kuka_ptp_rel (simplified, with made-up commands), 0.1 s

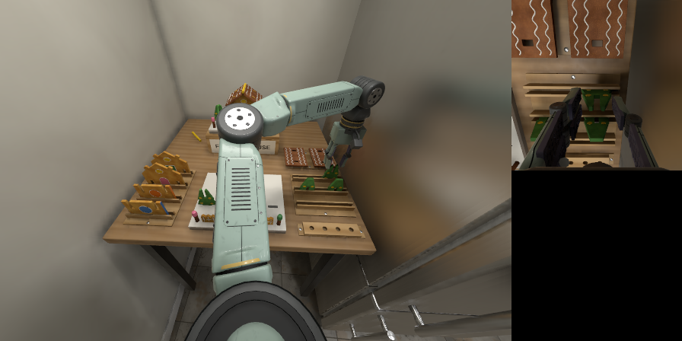R joints -12 110 90 81 70 93 113, 719 -292 99, 0 0 -100, -4 -100 0, 44. Torso joints 619. Base. Head 0 43. Camera 239 0 504, 73 0 -68, 0 -100 0

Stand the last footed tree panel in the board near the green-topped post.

; hold
